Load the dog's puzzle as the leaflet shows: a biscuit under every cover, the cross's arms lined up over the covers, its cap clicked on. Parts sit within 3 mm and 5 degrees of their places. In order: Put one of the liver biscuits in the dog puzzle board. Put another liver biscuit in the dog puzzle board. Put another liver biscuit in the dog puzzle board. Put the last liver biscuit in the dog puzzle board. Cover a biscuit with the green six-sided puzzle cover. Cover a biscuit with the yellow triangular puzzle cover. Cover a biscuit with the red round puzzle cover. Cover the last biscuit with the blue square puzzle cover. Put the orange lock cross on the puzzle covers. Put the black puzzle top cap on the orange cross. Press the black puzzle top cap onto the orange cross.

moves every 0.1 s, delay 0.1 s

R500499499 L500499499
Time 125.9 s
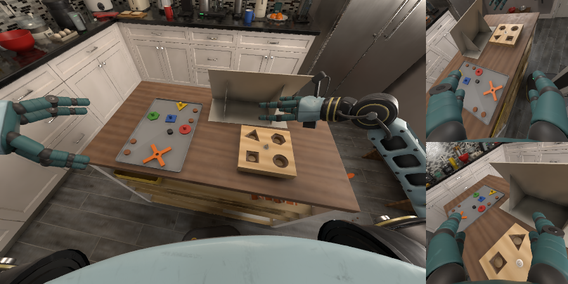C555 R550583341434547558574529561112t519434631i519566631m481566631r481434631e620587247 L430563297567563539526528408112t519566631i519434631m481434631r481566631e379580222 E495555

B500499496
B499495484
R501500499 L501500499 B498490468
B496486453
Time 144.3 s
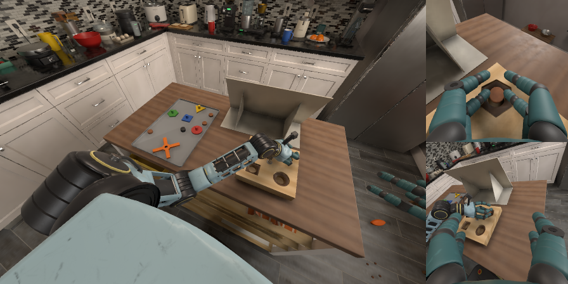C552 R608584282487547587596529499112t519434631i519566631m481566631r481434631e600588166 L582631339575559529536500407022t519519631i519481631m481481631r481519631e473618293 E535551

hold
Lm500508498
L498499500r500492498
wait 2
Lm500509498
L499499500t500507500i500493500m500500499r500500499
Lm500499499r500501499
Lm500498499r500502499
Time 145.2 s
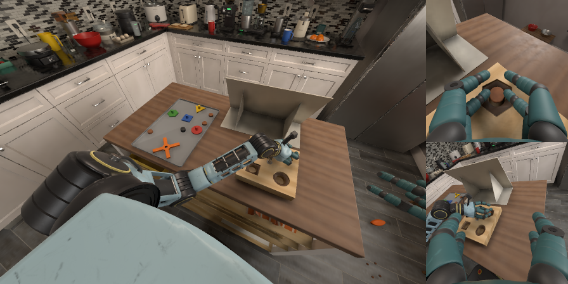C552 R608584282487547587596529499112t519434631i519566631m481566631r481434631e600588165 L582631339575559529536500407024t519520631i519480631m481481631r481520631e472618293 E535551

Lm500497499r500503499
Lm500497499r500503499
Li500499500m500496500r500504500
Lm500496501
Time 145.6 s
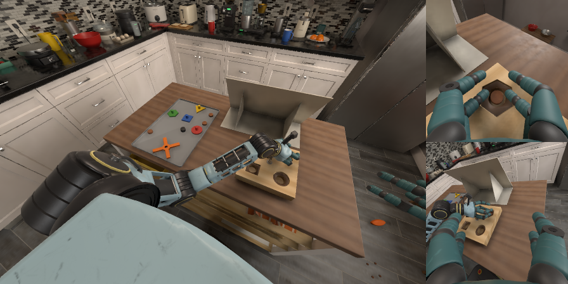C552 R608584282487547587596529499112t519434631i519566631m481566631r481434631e600588165 L582630339575559529536500407035t519526631i519475631m481478630r481522630e473618293 E535551

Lr500503501
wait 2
L498487500
L494475501501499499500
L480470507501494499500
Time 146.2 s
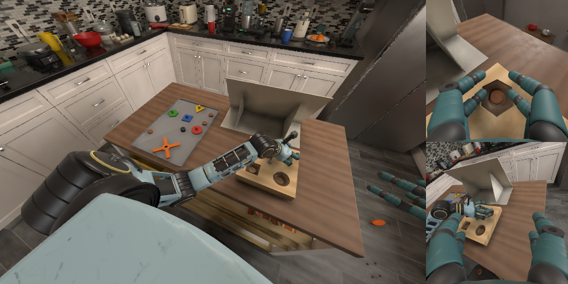C552 R608584282487547587596529499112t519434631i519566631m481566631r481434631e600588165 L582630339575559529536500407036t519526631i519474631m481474631r481526631e473617293 E535551

L462475513500488500500
L448484519500483500500e474509493
L440492521500480500500
L437497523500479500500
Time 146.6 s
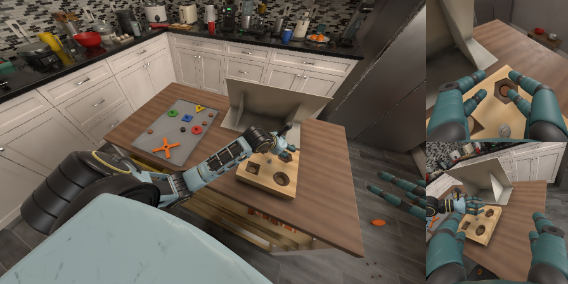C552 R608584282487547587596529499112t519434631i519566631m481566631r481434631e600588166 L571621343572559537546500411036t519526631i519474631m481474631r481526631e468619292 E535551

L436499523500478500500
L436500524500478501500
L437500523500478501500e473504485
L436500523500478501500e474503486
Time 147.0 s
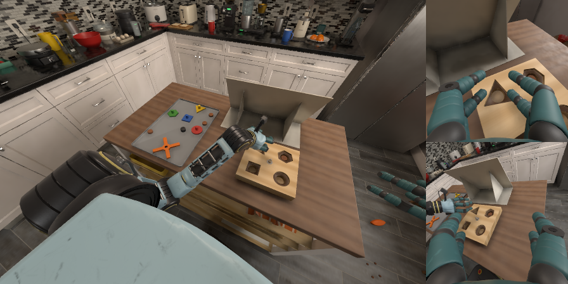C552 R608584282487547587596529499112t519434631i519566631m481566631r481434631e600588166 L550620351561558554567499426036t519526631i519474631m481474631r481526631e457622286 E535551

L436500523501478500500e475502486
L435500522501478500500
L435500521500478501500
L435501520500478501500
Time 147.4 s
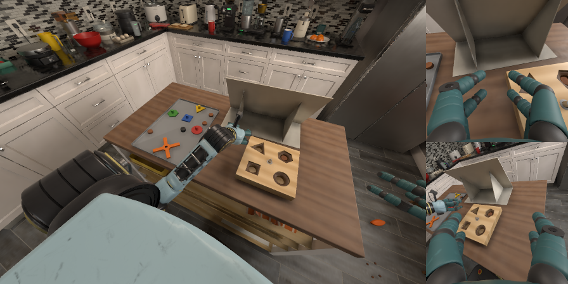C552 R608584282487547587596529499112t519434631i519566631m481566631r481434631e600588166 L528620359545558568583499445036t519526631i519474631m481474631r481526631e448623281 E535551

L435501519500478501500e483499486
L435502519500478501500
L434502518501478501500
L434503517501478501500
